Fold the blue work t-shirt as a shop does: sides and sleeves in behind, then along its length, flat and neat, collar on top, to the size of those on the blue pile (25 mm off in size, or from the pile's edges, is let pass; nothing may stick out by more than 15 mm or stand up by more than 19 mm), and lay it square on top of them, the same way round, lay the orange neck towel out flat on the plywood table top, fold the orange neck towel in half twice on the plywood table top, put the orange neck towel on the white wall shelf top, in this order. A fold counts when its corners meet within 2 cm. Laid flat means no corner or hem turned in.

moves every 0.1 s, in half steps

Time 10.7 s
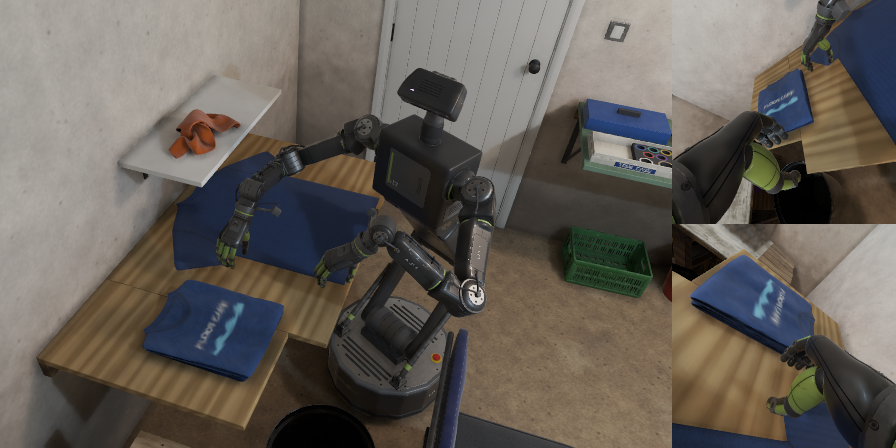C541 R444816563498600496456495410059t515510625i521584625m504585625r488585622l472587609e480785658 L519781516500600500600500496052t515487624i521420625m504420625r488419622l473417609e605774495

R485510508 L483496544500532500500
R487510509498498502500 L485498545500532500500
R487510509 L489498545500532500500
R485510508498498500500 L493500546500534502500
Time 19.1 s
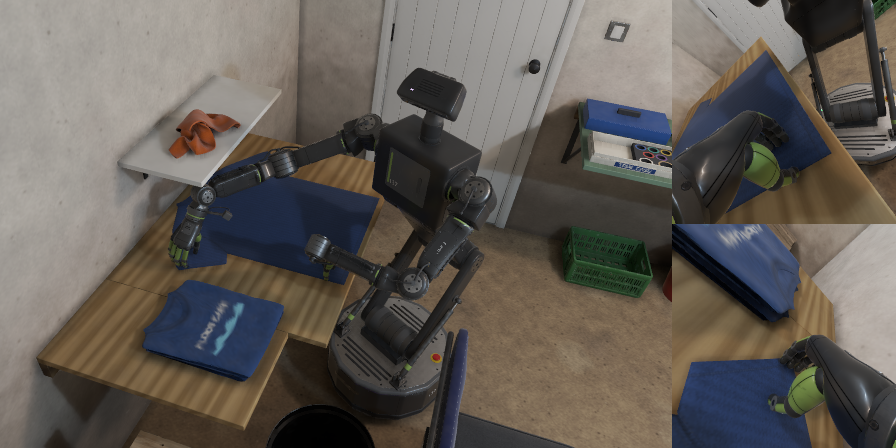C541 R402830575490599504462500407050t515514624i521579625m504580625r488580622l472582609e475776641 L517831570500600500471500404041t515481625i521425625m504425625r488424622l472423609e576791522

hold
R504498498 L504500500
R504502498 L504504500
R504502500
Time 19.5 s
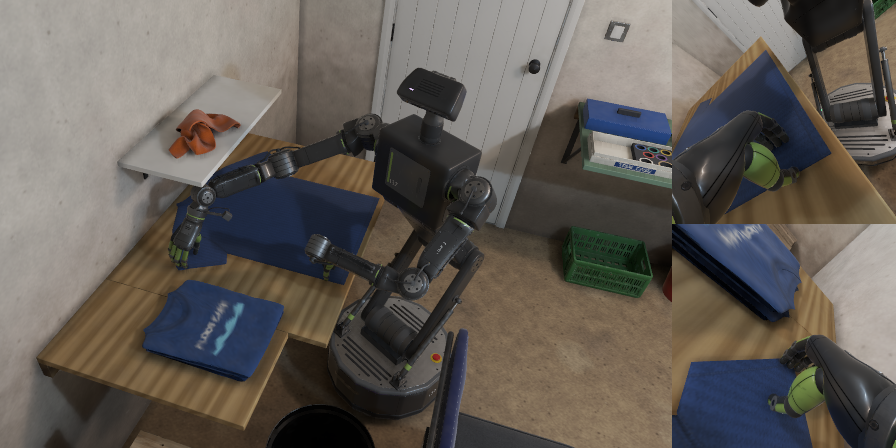C541 R402831575490599504462500407050t515514624i521579625m504580625r488580622l472582609e475776640 L517831570500600500471500404041t515481625i521426625m504425625r488424622l472423609e576791522

R504504502 L502506500
R502504502
L502504498500500500500
Lm500499501
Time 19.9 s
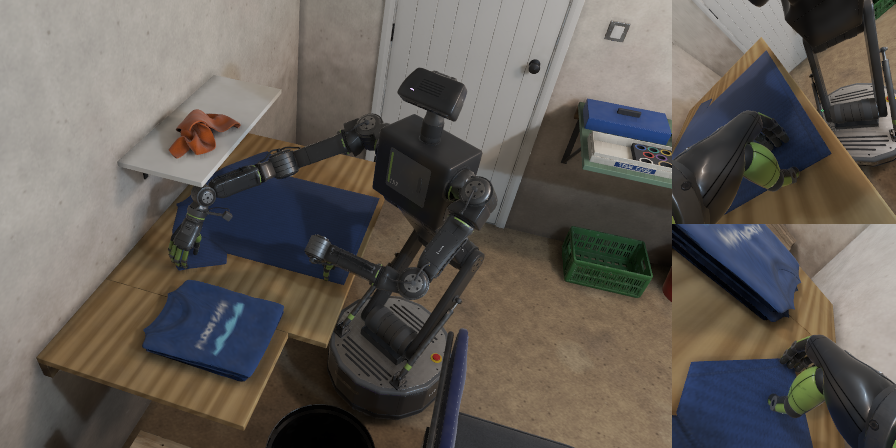C541 R402831575490599504462499407050t515514624i521579625m504580625r488580622l472582609e475776640 L517832570500600501471501404040t515481625i521426625m504426625r488424622l472423609e576791522

hold
R504504502 Li500499500
hold
Ri500501501
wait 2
R504506502500500500500 L502504498500500498500i500498501
R504506502496500500500 L502504498504500496500
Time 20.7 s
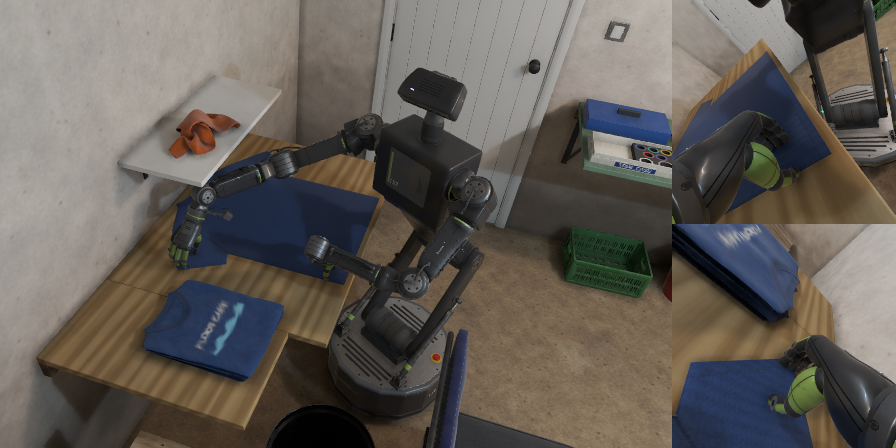C541 R402831575489599502462498407050t515514624i521578626m504580625r488580622l472582609e475776641 L517832570500600502471502404041t515481625i521425625m504426625r488424622l472423609e576791522

R504506502496500500500
R502504502498500500500i501502500 L502504498502500498500m500499501
hold
hold
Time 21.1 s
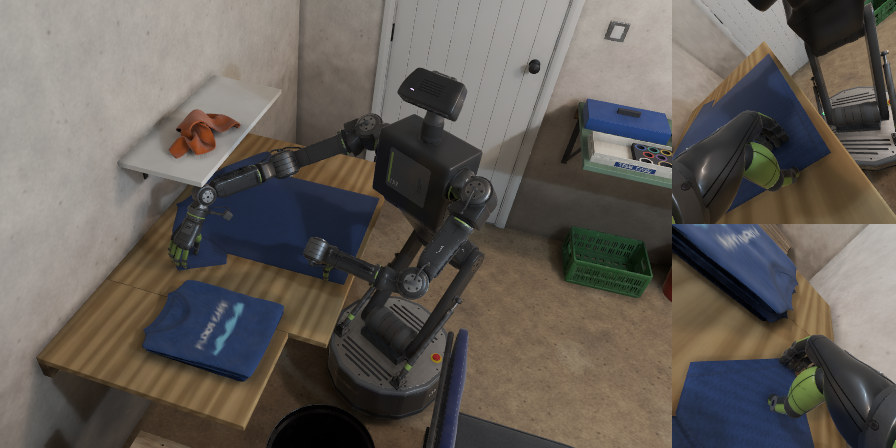C541 R402831575490599500462496407051t515514624i521579626m504580625r488580622l472582609e475777641 L517831570501600504471504404041t515481624i521424626m504425626r488424622l472423609e575792522

L504506500t499500500
Li500500499
Rt499501501
R504504502t500505501i500495500m500495500r500495500l500496500 L504504500t500495500i500506500m500506500r500505500l500505500
R506504505t500505500 L504504502i500504500
R505506507i500495500m500495500r500495500l500496500 L506504505i500505500m500506499r500505500l500505500
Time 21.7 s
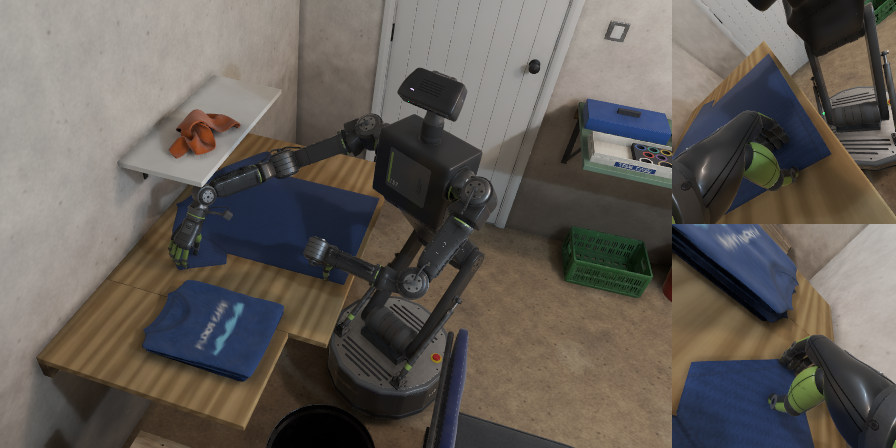C541 R402831575490599500462496407046t515516625i521576626m504576625r488577622l472579609e475777642 L517831570501600503471504404036t515480625i521428626m504429626r488428622l472426609e575792522

R505506507t500505500i500494500m500495500r500495500l500496500 L505506507t500495500i500506500m500506499r500505500l500505500
R505506507i500494500m500495500r500495500l500496500 L505506507t500495500m500506500r500505500l500505500
R505506509t500504500i500494500m500495500r500495500l500496500 L505504507i500505500m500505500r500505500l500505500
R505506509t500505500i500493500m500495500r500495500l500496500 L505504507t500493500i500506500m500505500r500505500l500505500
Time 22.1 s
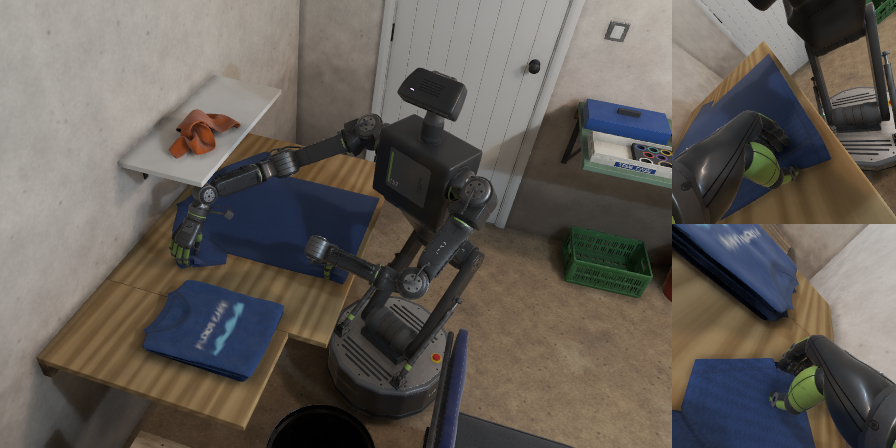C541 R402831576489599500462496407036t515520625i521571626m504570625r488571622l472574609e475778643 L518831571501600503471503404028t515478625i521434626m504435626r488434622l472432609e575792523

R505506509t500505500i500493500m500495500r500495500l500495500 L505504507t500493500i500506500m500506500r500505500l500505500
R507506509t500505500i500493500m500495500r500495500l500495500 L505506507t500493500i500506500r500505500l500505500
R507506509t500505500i500493500m500495500r500495500l500495500 L505506507t500492500i500506500m500505500r500505500l500505500
R505506509t500505500i500493500m500495500r500495500l500495500 L505506507t500492499i500506499m500506499r500505500l500505500
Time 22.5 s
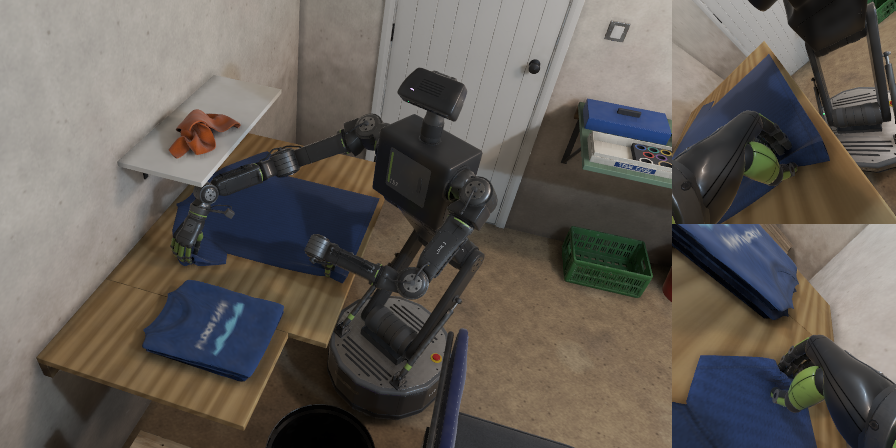C541 R403831578489599500462496407024t515525625i521564626m504564626r488565622l472568609e475778645 L518831572501600503471503404017t515473625i521440626m504441626r488440622l472438609e576792523

R505506509t500505500i500492499m500495500r500495500l500494500 L505506507t500491499i500507500m500506500r500505500l500505500
R507506509t500506500i500492499m500494500r500495500l500494500 L505504507t500491499i500506500m500505500r500505500l500505500
R507506509t500506500i500493500m500494500r500495500l500494500 L505504507i500506500m500505500r500505500l500505500
R505506509t500506500i500495500m500494500r500494500l500494500 Lt500494500i500507499m500505500r500506500l501505500
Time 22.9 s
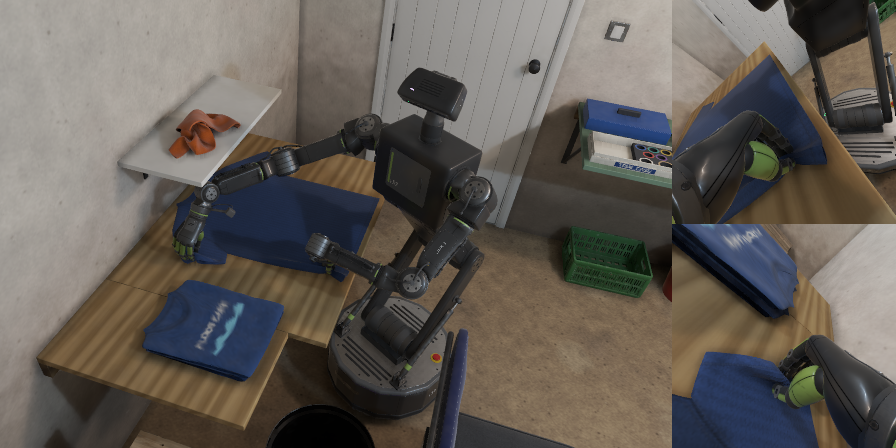C541 R403831579489599500462496408010t515531625i521555626m504557626r488558622l472561610e476779647 L519831574501600503471504404003t515466625i521447626m504447625r488446622l472445609e576793523

R505506509t500506500i500494500m500494500r500494500l501494500 L504506502t500492499m500505500r500506500l501505500
R505508509t500506499i500493498m500494499r500494500l501494500 Lt501489497i500506498m500503499r500505500l500505500
R505506509t500506500m500494500r500494500l500494500 L504506500t503470488i498516493m501508496
R505506507t500506500m500494500r500494500l500494500 Lt506456476i497524488m501512493l500502500
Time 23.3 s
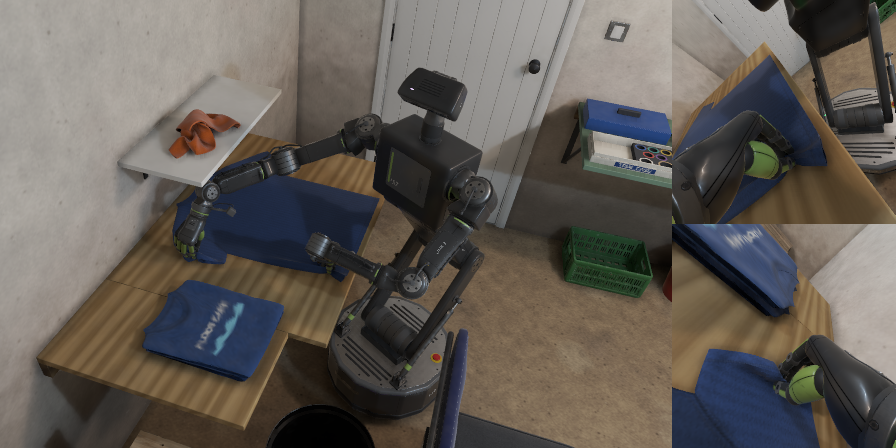C541 R404831580489599500462496407001t515535625i522551626m504551626r488551622l472553610e476779649 L519831574501600504471504404001t515465625i522450626m504449626r487452622l472451609e576793524

Rt500505500i499499500 Lt507452472i496526486m501514492
Rt502520493i498489496m500494496 L504504500
R504508504t504536482i497478490m501488493
Rt507547471i496471485m502485491
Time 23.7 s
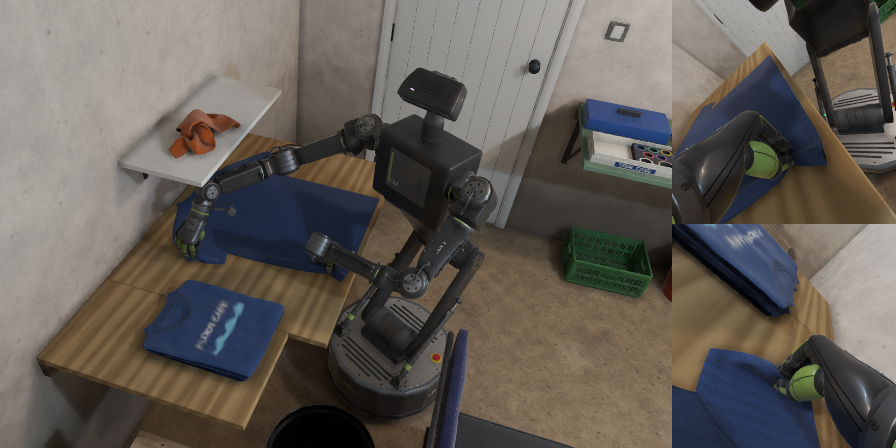C541 R404831580489599500462496407000t515537625i521551626m504549626r488547622l472549610e476779649 L519831574501600504471504404000t515464625i521450626m505449626r487453622l472451609e576793524

Lt507453472i496527485m501515492
L504506498
Lm501515492
Rt507547472 Lt507452472
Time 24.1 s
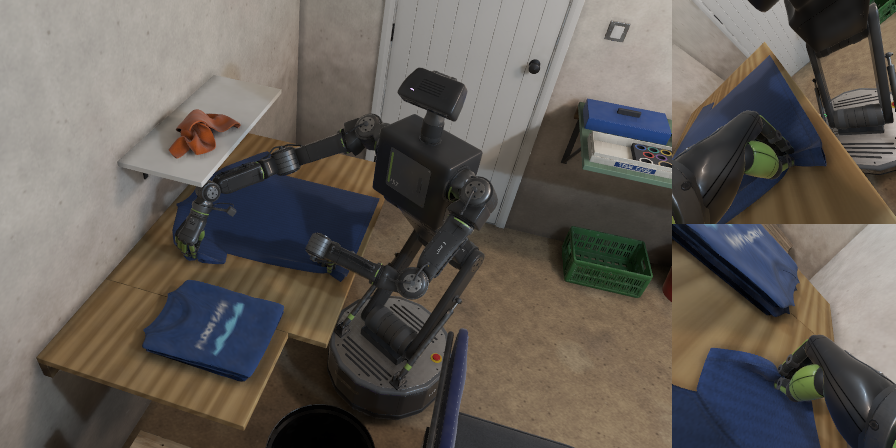C541 R404831580489599500462496407000t515538625i522551626m503549626r488547622l472549610e476779649 L519831574501600504471504404000t514464625i522450626m503450626r488453622l472451609e576793524

hold
hold
hold
hold
hold
hold
hold
hold
hold
R504506502
hold
hold
hold
hold
Lt507452471
hold
hold
hold
hold
hold
hold
Lm501515492
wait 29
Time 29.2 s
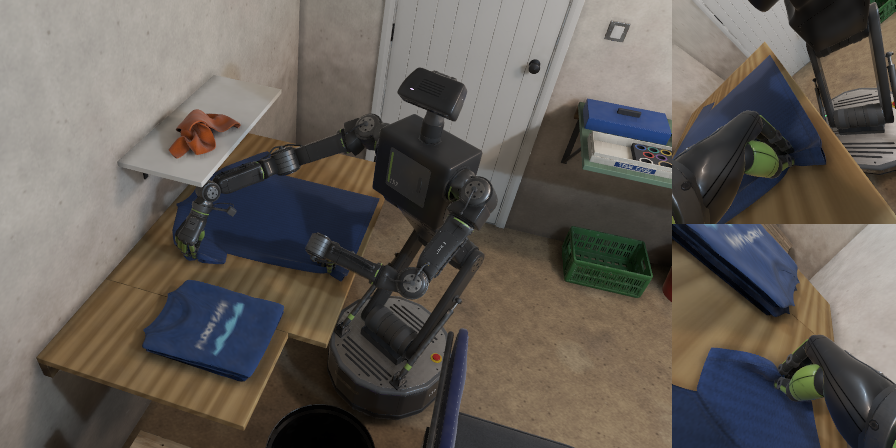C541 R404831580489599500462496407000t514539625i522551626m503549626r488547622l472549610e476779649 L519831574501600504471504404000t515463625i522449626m504451625r488453622l472451609e576793524

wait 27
R504502504500500500500 L504504498498500500500
R504498504498500502500 L504502500
R503492506496498502500 L504500500498500500500
R505488507494498501500 L504498500498500500500
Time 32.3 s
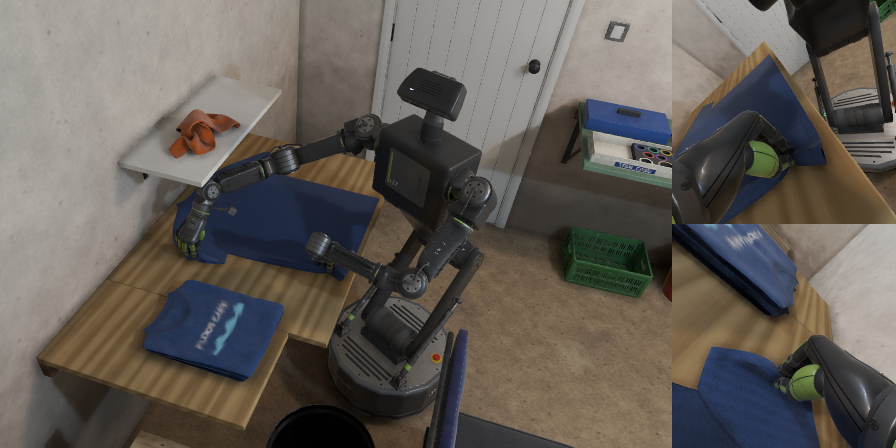C541 R404831581489599498463494407000t514539625i522551626m503549626r488547622l472549610e476780651 L519831574501600503471503404000t515463625i522450626m504451625r488453622l472451609e576793523

R505482507492498503500 L504494500498500500500
R505480509490498503500 L504492502496500502500
R505476509490498503500 L506490505
R507478511490500503500 L506488505498500502500
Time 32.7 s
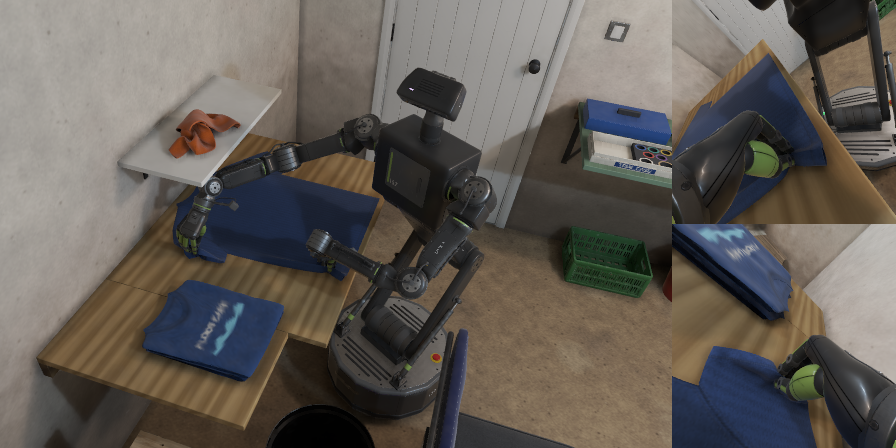C541 R405827582487599491464487408000t514539625i522551626m503549626r488547622l472549610e477780656 L519830575501600501471501404000t515463625i522450626m504451626r488453622l472451609e575792523

R507476513487500505500 L504488502496500502500
R508474517485498504500 L504488504
R508472519485496504500 L503486506496500502500
R510472521483496504500 L505486507496500502500
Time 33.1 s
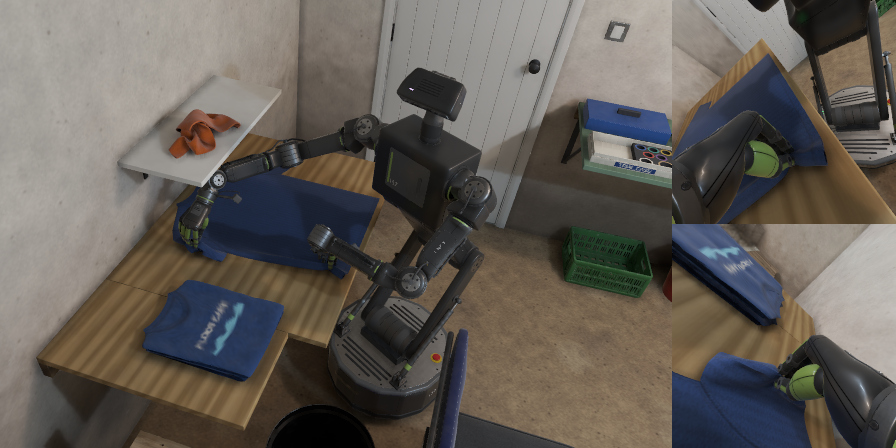C541 R406822586484597481466477409000t514539625i522551626m503549626r488547622l472549610e479781664 L519828576500600498471498404000t515463625i522450626m504451626r488453622l472451609e575791523

R510472523483498504500 L505488509494500501500
R509472525483498504500 L505488509494500501500
R511472527483498504500 L505488511494500501500
R514472534483496504500 L507488513494500503500
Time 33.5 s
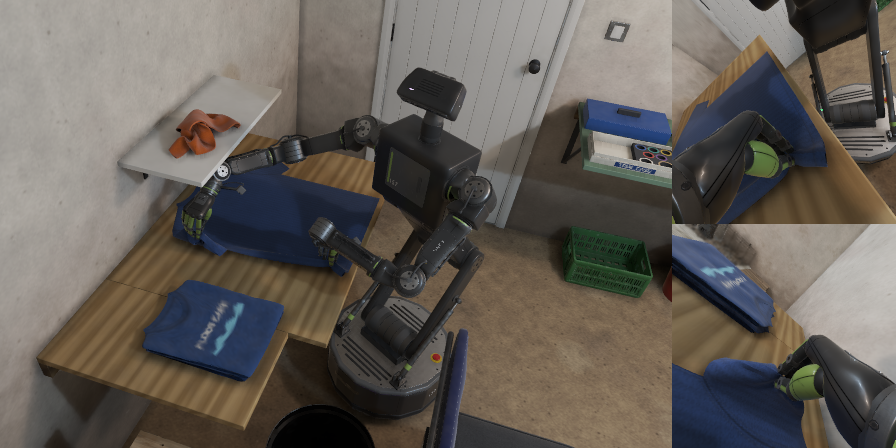C541 R407817591481593469468464412000t514539625i522551626m503549626r488547622l472549610e482782673 L520825577499600493471493404000t515463625i522450626m504450626r488453622l472451609e573790523

R514472538485496504500 L506488515494500503500
R516472540486498502500 L506488515494500501500
R517472544486498502500 L508488515494500501500
R517472548486496502500 L508488517492500503500
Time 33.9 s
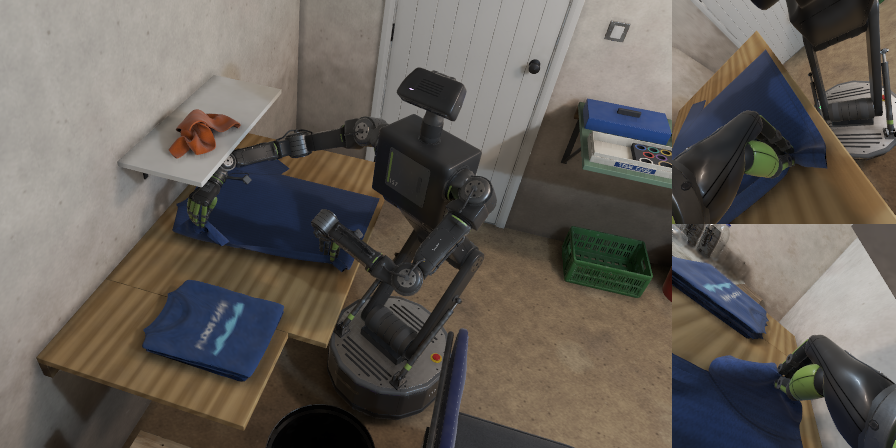C541 R410811600479589458471454416000t514539625i522551626m503549627r488547622l472549610e487782683 L521823581497599488471488405000t515463625i522450626m504450626r488453622l472451609e572790524

R517474548486496502500 L508488519492500503500
R517478548485498504500 L508490519494500501500
R519482548485498504500 L508492517494500501500m502515492
R517486544486496502500 L506494515494500503500
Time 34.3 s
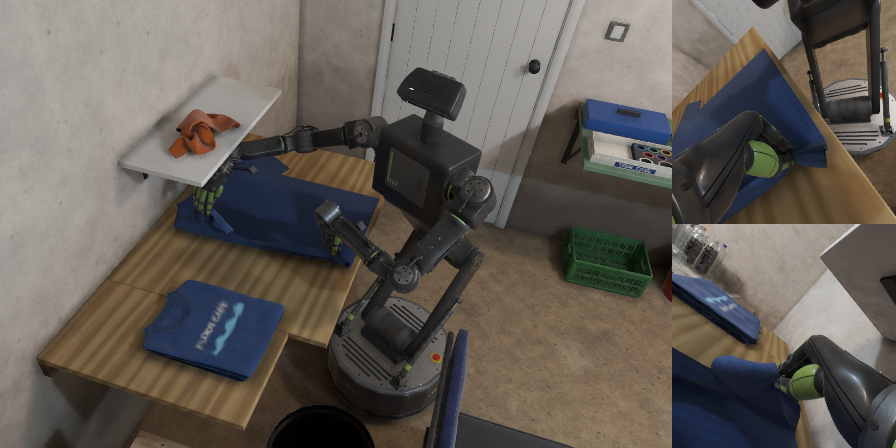C541 R413806610477583449474444421000t514539625i522551626m503549627r488547622l472549610e493783691 L522822584496598483472482406000t515463625i522449626m503450626r488453622l472451609e570789526

R511492525e513504511 L505496511
R505496509
hold
R502498498500500500500
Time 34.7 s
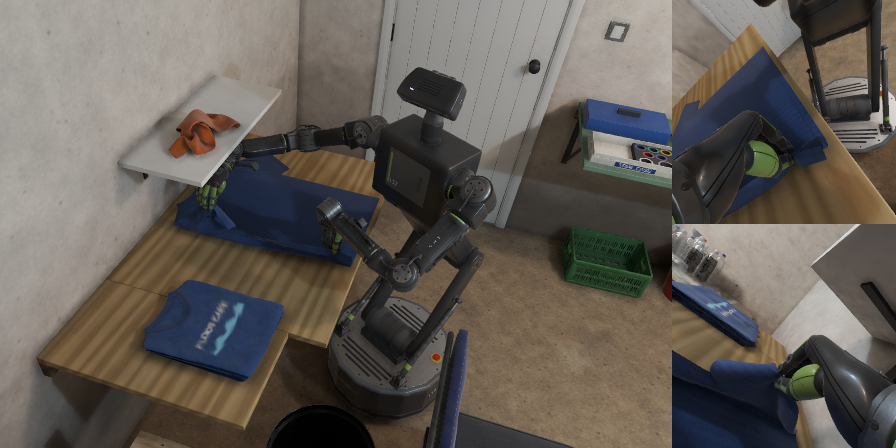C541 R414806614478581445475441423000t514539625i522551626m503549627r488547622l472549610e495783693 L522821586495598481472480406000t515463625i522449626m503451626r488453622l472451609e569788526

hold
hold
hold
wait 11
R508496519496500502500 L506498505496500502500
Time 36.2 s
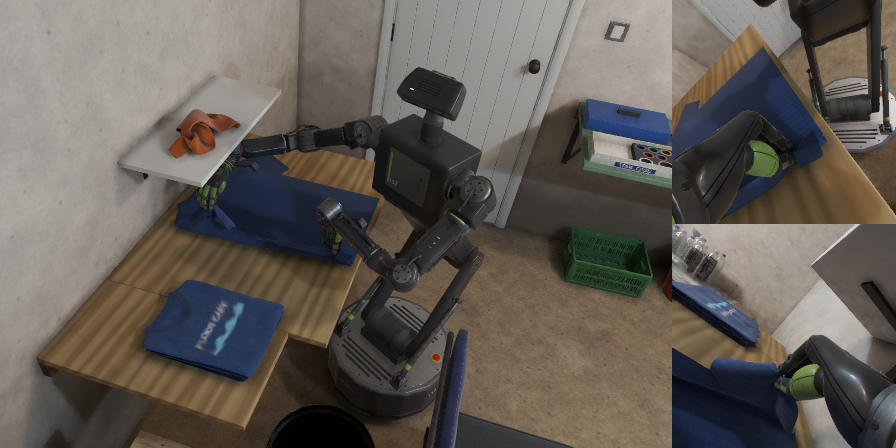C541 R414806614478581445475441423000t514539625i522551626m503549627r488547622l472549610e495783693 L522821586495598481472480406000t516462625i522448626m503451626r488453622l472451609e569788526

R514496536494498501500 L507498511494500501500
R517500544 L506498515494500501500e487490507
R515502544 L506500515494500501500e486486502
R516504542500500498500 L507500513494500503500e486484500
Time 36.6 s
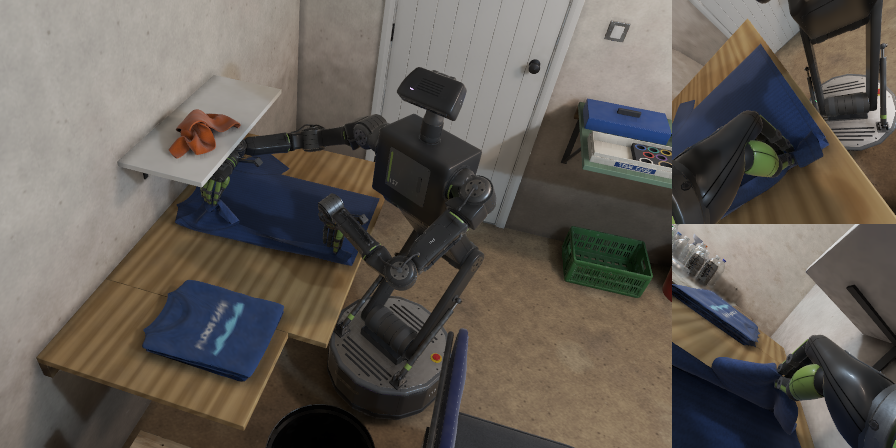C541 R416806622478579443476439425000t514539625i522551626m503549627r488547622l472549610e500785696 L523821588494597477472476407000t516462625i522448626m503451626r488453622l472451609e567787527

R516506540 L507502513e488484501
R516508540498498498500 L505502513496500502500e486482502
R516512542 L505504511494500501500e485484504
R514514542 L507504511494500503500e485484504
